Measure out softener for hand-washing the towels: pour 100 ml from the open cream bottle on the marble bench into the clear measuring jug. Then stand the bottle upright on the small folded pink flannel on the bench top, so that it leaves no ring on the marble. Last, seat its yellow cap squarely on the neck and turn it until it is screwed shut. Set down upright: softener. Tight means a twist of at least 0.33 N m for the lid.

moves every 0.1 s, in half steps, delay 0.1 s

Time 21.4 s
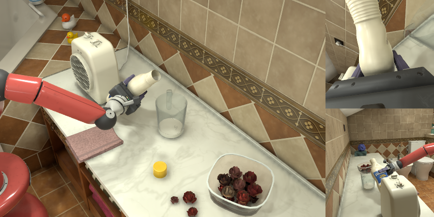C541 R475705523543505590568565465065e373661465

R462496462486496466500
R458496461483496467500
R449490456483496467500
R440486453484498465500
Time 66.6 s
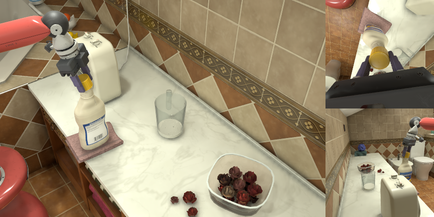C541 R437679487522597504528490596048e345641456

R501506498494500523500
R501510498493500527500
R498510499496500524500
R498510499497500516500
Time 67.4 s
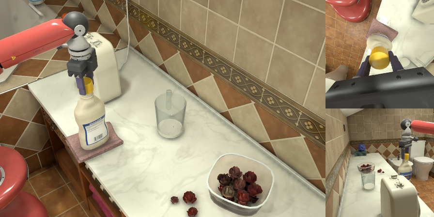C541 R437683487500600500529500596048e361647451

R498512499
R498510499
R498510499
R498508499
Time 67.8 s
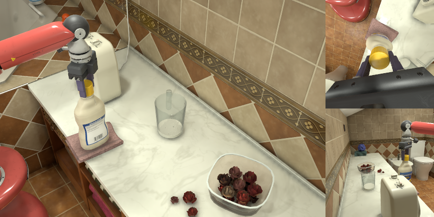C541 R437686487500600500529500596048e360647450

R498506499
hold
R498502499
hold
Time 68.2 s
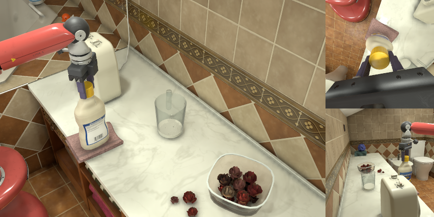C541 R437686487500600500529500596048e360647450

hold
R499504497500510500500
R501508498500540500500
R501514498500570500500
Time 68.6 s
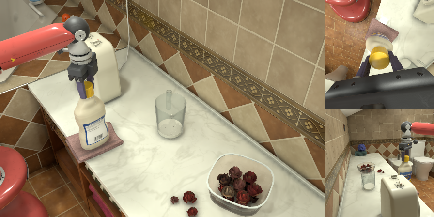C541 R437686487500600500539500592048e360646451

R498518499500590500500
R500520500500598500500
R501520498500600500500
R502520501502600501500
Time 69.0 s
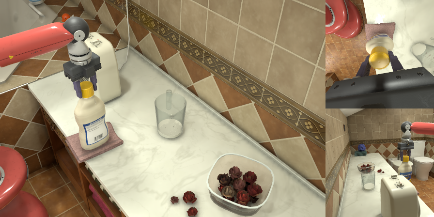C541 R436686487500600500587500549048e358645455

R502520501500602500500
R504522501500602500500
R504522501501602498500
R506522502500602500500
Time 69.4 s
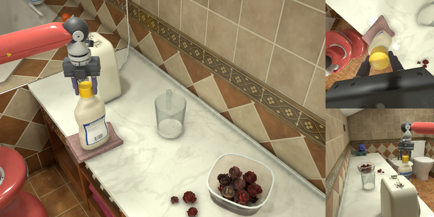C541 R436687487500600500598500480048e356644459

R506522502500602500500
R508522501500602500500
R506524500501602498500
R506524500501602498500
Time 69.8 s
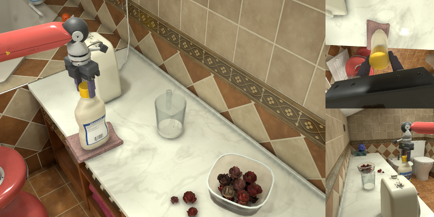C541 R436687487500600500561501421049e355643461

R506522500498602499500
R509522499498602499500
R507524498500602500500
R505524497500600500500
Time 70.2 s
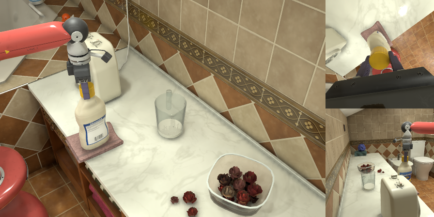C541 R436687487500600501503501400049e354643463

R505524497499600502500
R507522498499602502500
R505524497499602502500
R505524497499602502500
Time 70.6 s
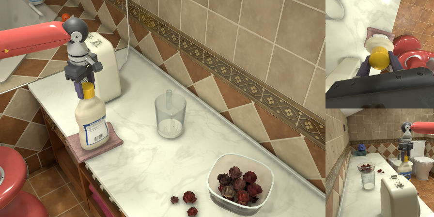C541 R436687487500600500437500422048e354643465

R505524497500602500500
R505524497500602500500
R503524497500600500500
R503524497500600500500
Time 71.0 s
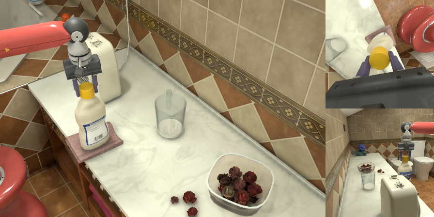C541 R436687488500600500402500482048e354643466

R503524497500598500500
R501524498502592501500
R500524500504570501500
R501524503504536501500
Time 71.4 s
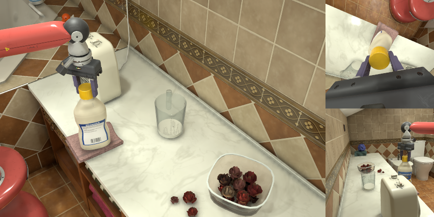C541 R436687487500600499411501546049e353643467

R503522503502512501500
hold
hold
R504514501502502501511
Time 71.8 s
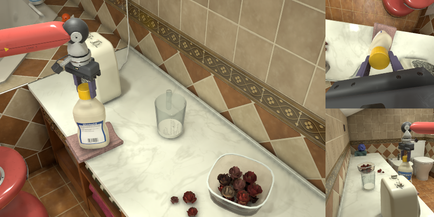C541 R436687487500600500415500553048e353643467

R504508501502502501531
R504504501
hold
hold
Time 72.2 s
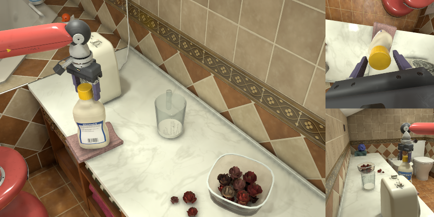C541 R437688487500600500416500554079e353643467

hold
hold
R498482499500500500511
R496462499499500497520
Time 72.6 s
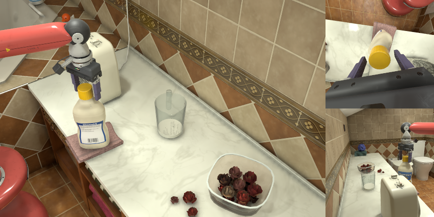C541 R437688487500600500416500554079e353643467

R489436496501500492500
R477422494504500482500
R463430492507500473500
R457454490506500468500
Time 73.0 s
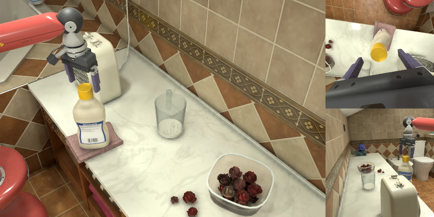C541 R433673486511599502416508554099e345641467

R461472491506500470500
R471482493505500478500
R484490497504500489500
R495496496501500496500
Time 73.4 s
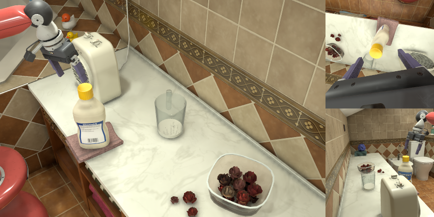C541 R427669485526596505418520554099e329639468

R501500498
hold
hold
hold
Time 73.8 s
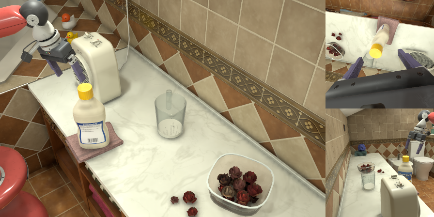C541 R427669485527596505419520554099e329639468

hold
R500500500
hold
hold
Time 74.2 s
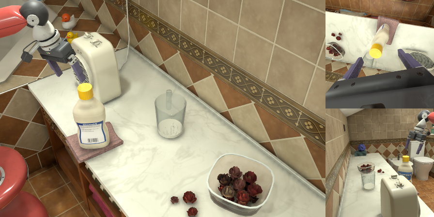C541 R427669485527596505419520554099e329639468

hold
hold
hold
hold
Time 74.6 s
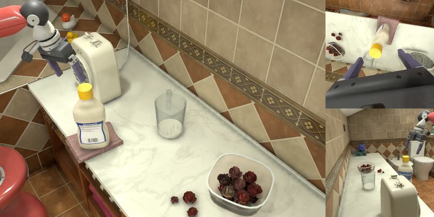C541 R427669485527596505419520554099e329639468

hold
hold
hold
hold
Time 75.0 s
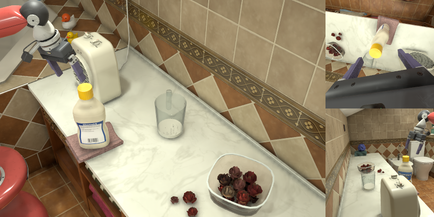C541 R427669485527596505419520554099e329639468

hold
hold
hold
hold
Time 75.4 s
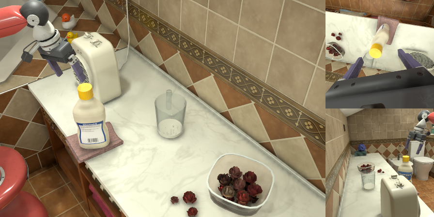C541 R427669485527596505419520554099e329639468

hold
hold
hold
hold
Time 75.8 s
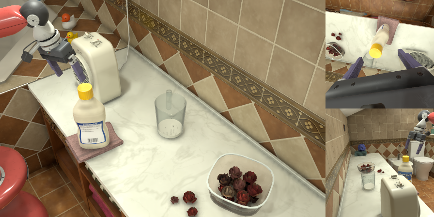C541 R427669485527596505419520554099e329639468

done
